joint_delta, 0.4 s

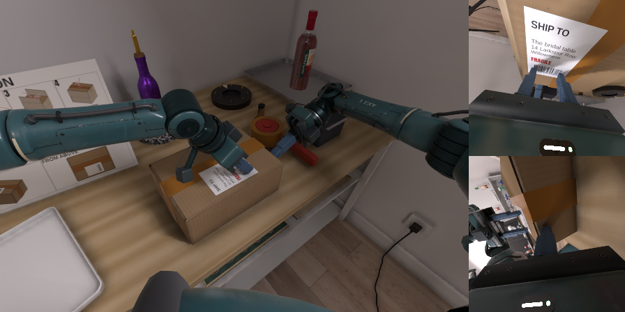R joints 69 46 -79 56 -40 93 -15, 494 -235 832, -30 82 -48, 16 -45 -88, 0. L joints 88 11 -96 92 80 -51 14, 462 -131 861, 19 -53 -83, 94 34 0, 41. Torso joints 303. Base. Head -15 44. Camera 108 -21 1235, 70 -19 -69, -26 -97 0

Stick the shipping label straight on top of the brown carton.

R499499499505501498503500 L512588508605484490525468
